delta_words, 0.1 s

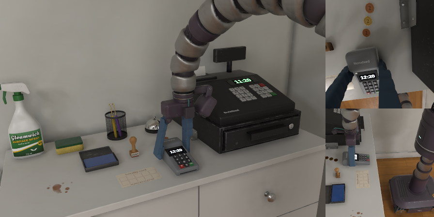R 56 460 916, 0 100 1, 92 0 38, 86. Camera 480, -1 32 95, 100 4 0

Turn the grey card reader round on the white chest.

R down 1 ccw 1 open 12
